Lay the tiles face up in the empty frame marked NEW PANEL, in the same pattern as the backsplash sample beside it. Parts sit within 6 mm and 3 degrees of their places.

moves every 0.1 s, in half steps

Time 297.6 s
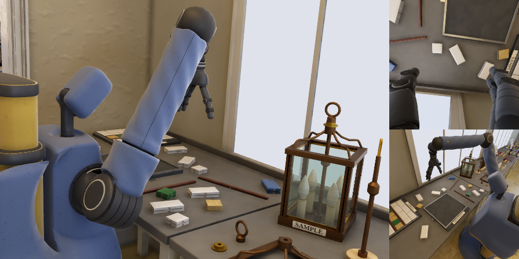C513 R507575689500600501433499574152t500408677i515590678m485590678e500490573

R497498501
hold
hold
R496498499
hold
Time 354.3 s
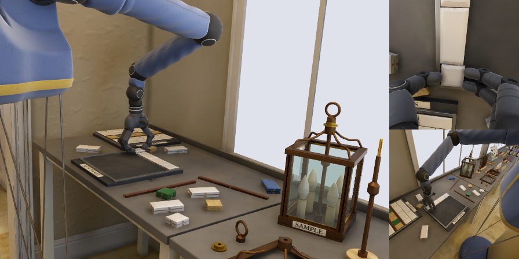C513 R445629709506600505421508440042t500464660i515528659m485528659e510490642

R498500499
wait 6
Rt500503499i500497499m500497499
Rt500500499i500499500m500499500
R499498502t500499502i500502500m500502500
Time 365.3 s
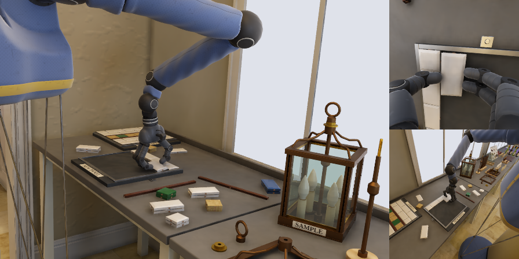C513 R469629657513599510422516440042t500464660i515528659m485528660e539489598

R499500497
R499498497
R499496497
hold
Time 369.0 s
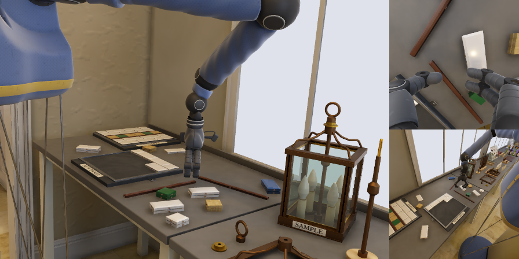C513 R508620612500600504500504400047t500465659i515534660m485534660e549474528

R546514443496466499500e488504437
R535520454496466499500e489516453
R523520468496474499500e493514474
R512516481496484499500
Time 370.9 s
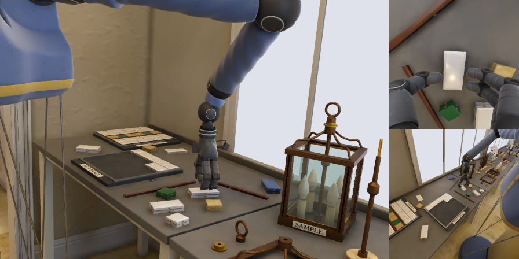C513 R517626601500600500526500403047t500465659i515534660m485534660e547476519

R499510502502498501500
R499512502
R499508502i500500501
R498506499t500500501
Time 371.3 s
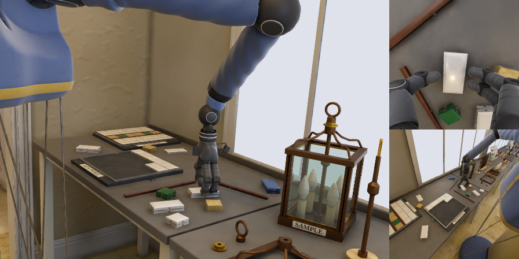C513 R518629601500600500527501404054t500461663i515538664m485537664e547479518

R497502501
hold
hold
hold
R496502499t500505495i500495496m500495496
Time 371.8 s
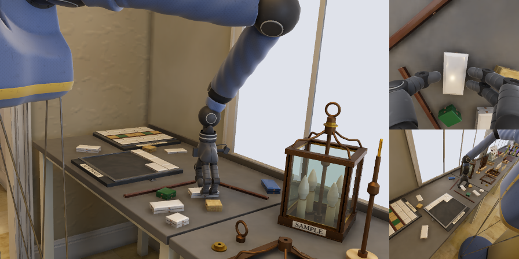C513 R518630601500600500527501404054t500461663i515537664m485537664e547479519

R496506499
hold
Ri500497499m500497499
Ri500495500m500494500
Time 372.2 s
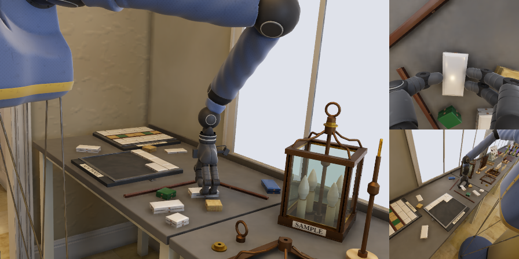C513 R518631601500600501527501404044t500466658i515533660m485533661e547479519

Rt500501501i500495500
Rt500498502i500499500m500499500
Rt500502500i500499499m500499499
hold
R498496499t500503499m500499499
Rt500503498i500498500m500498499
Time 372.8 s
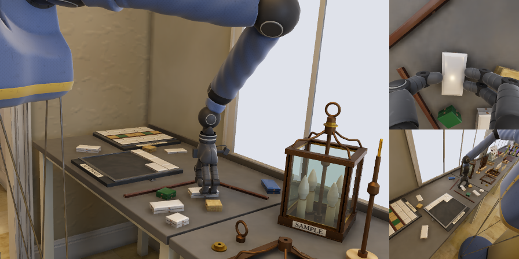C513 R518631601500600501527501404042t500465659i515530660m485530660e547479519

hold
Rt500503498
R497494501t500504498i500497499m500497499
hold
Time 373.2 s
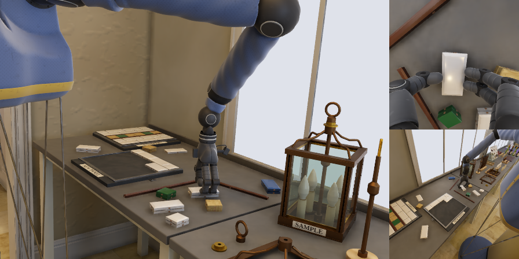C513 R518630601500600501527501404042t500465659i515530660m485530660e547479519

R496492499t500505498m500496499
R496490499
R497484501500502500500t500506497i500495498m500495498
R494476504500506500500
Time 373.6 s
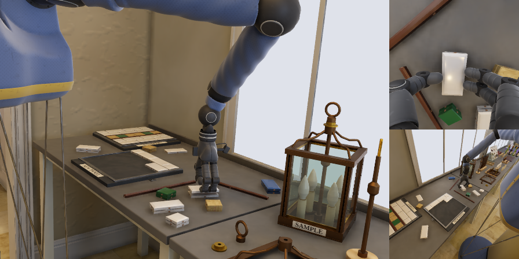C513 R518628601499600501526501403042t500466659i515530660m485530660e547479518

R490468509501512498500
R479466522503520499500
R467466534504528501500
R454472551504532501500e508496544
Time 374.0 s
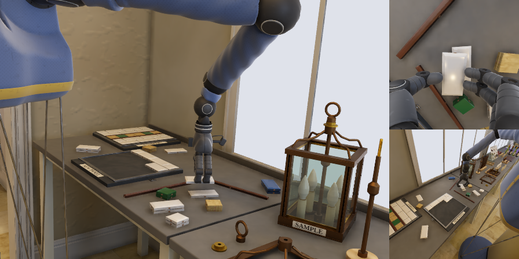C513 R512622607500600503509503400042t500466658i515530660m485530660e547478519

R442478565504532501500e510504568
R433484577503530499500e512512584
R430490580503530499500e508520595
R427494583504532500500e504522600
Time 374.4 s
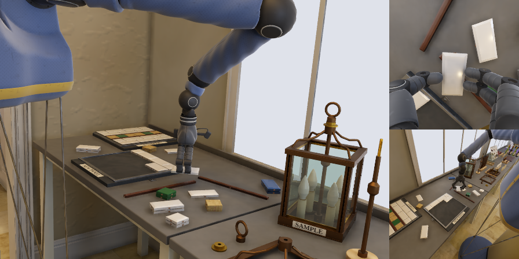C513 R499619624501600506485506401042t500466658i515530660m485530660e550480538

R425496582504532500500e501522601
R425496582504532500500e494522607
R427496583505532498500e489522610
R427496583505532498500e482524613
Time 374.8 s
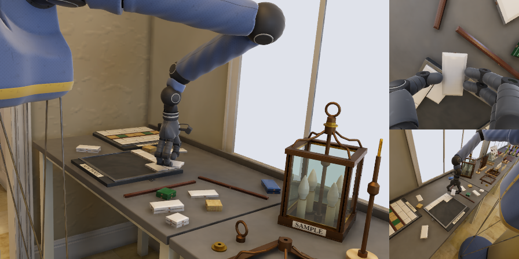C513 R483619643503600509461509408042t500466658i515530660m485530660e549485563

R427496583505530498500e477522613
R427496581505530498500e470520615
R427496583505532498500
R427500581503532497500
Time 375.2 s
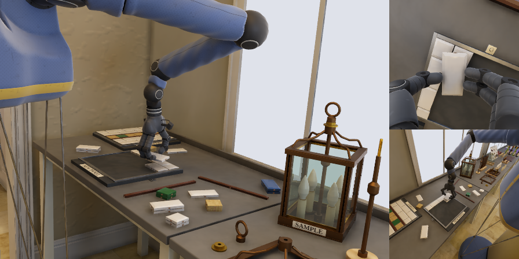C513 R467619661507599511441513420042t500466658i515530660m485530660e542489590

R429504577503532497500
R440510567503532497500
R451514554503530497500
R466516536503522497500e470518550
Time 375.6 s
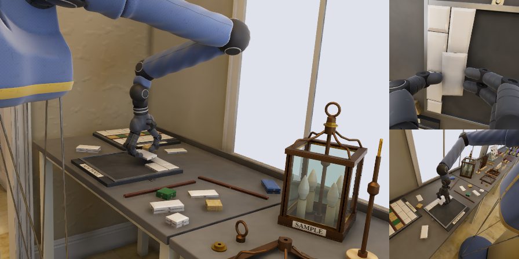C513 R456623675511599510425515436042t500466658i515530660m485530660e531495612

R479514520503514499500
R490506509
hold
hold
